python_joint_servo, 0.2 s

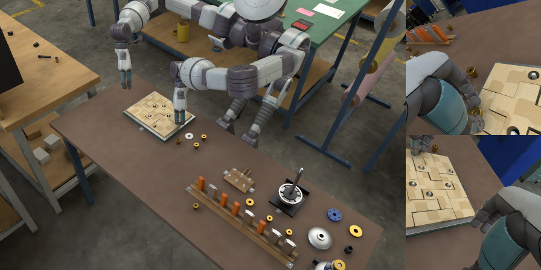R joints 140 94 -108 116 105 -56 -27, 579 -459 116, -1 0 -100, 71 71 0, 79, tips 21 8 153, 30 108 155, 6 107 155. L joints 138 4 -113 115 81 -99 159, 567 -106 56, 1 -1 -100, -64 -77 0, 19, tips 22 -37 153, 30 -76 155, 6 -76 155. Torso joints 351. Base. Camera 1453 704 1243, -55 -40 -73, -64 77 6
right.servo_j([2.440, 1.639, -1.887, 2.027, 1.830, -0.980, -0.479])
right.gripper.move(0.079)
right.move_thumb(0.021, 0.008, 0.153)
right.move_index(0.030, 0.108, 0.155)
right.move_middle(0.006, 0.107, 0.155)
left.servo_j([2.408, 0.074, -1.968, 2.010, 1.412, -1.721, 2.781])
left.gripper.move(0.019)
left.move_thumb(0.022, -0.037, 0.153)
left.move_index(0.030, -0.076, 0.155)
left.move_middle(0.006, -0.076, 0.155)
torso.move(0.351)
base.move(0.000, 0.000, 0.000)

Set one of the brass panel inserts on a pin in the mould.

right.servo_j([2.439, 1.639, -1.888, 2.027, 1.829, -0.978, -0.480])
right.move_middle(0.006, 0.108, 0.155)
left.servo_j([2.427, 0.073, -1.962, 2.013, 1.431, -1.720, 2.778])
left.gripper.move(0.034)
left.move_thumb(0.022, -0.029, 0.153)
left.move_index(0.030, -0.085, 0.155)
left.move_middle(0.006, -0.086, 0.155)
torso.move(0.352)
